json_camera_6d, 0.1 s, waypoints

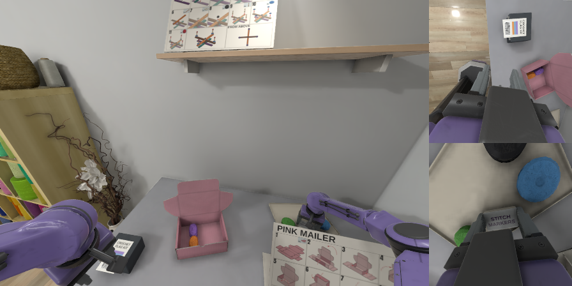R 491 435 762, 9 83 55, 86 22 -47, 69. L -291 303 357, -20 77 60, 43 -48 76, 47. Base. Camera 1539, 0 -90 -43
{"right": {"position": [0.491, 0.435, 0.762], "rotation": [0.508, -0.518, 0.689, 0.857, 0.219, -0.467], "gripper": 0.069}, "left": {"position": [-0.291, 0.303, 0.357], "rotation": [-0.881, -0.411, 0.235, 0.429, -0.483, 0.763], "gripper": 0.047}, "base": [0.000, 0.000, 0.000]}

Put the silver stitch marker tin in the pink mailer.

{"right": {"position": [0.491, 0.405, 0.747], "rotation": [0.507, -0.518, 0.689, 0.857, 0.218, -0.467], "gripper": 0.063}, "left": {"position": [-0.292, 0.304, 0.357], "rotation": [-0.881, -0.411, 0.236, 0.429, -0.483, 0.763], "gripper": 0.047}, "base": [0.000, 0.000, 0.000]}
